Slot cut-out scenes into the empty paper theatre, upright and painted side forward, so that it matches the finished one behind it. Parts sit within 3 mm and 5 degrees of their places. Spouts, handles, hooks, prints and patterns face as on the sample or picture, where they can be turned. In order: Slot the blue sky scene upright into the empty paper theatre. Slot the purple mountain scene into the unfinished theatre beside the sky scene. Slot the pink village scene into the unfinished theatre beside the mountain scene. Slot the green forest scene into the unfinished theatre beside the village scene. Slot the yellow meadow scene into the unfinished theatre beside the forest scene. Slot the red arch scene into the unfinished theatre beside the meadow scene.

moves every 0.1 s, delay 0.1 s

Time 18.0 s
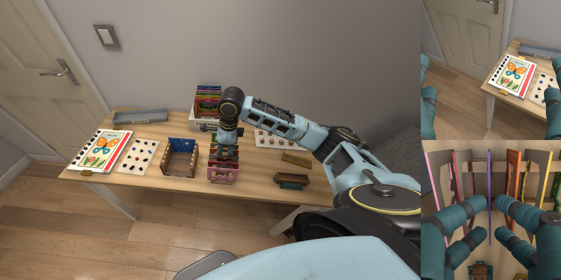C549 R514620341500600500512500599007t519489631i519511631m481511631r481488631e584581311 L371543274467536587593499535112t519566631i519434631m481434631r481566631e391594197 E476549

hold
hold
R500503499
R500507499
R500512499
R500514499
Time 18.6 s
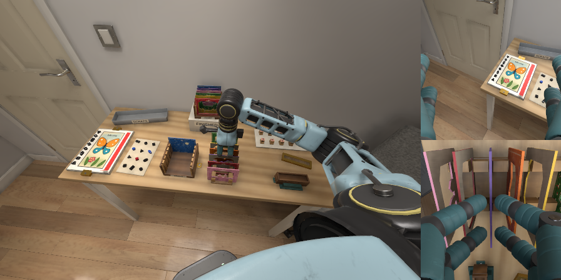C549 R514623341500600500512500599007t519489631i519511631m481511631r481488631e583581311 L371544274467536587593499535112t519566631i519434631m481434631r481566631e391594197 E476549

R500514499
R500512499
R501508499
hold
R501501499
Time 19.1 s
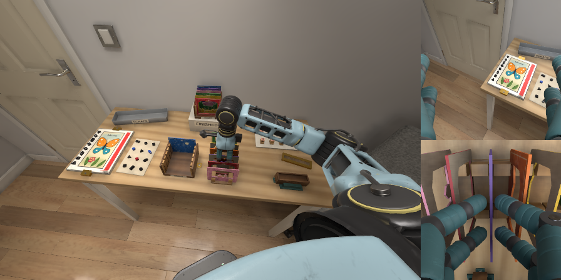C549 R514627340500600500512500599007t519489631i519511631m481511631r481488631e583583310 L371543274467536587593499535112t519566631i519434631m481434631r481566631e391594197 E476549

hold
R500499499500500499500
hold
hold
R501500500
Rt500506500i500495500m500495500r500505500
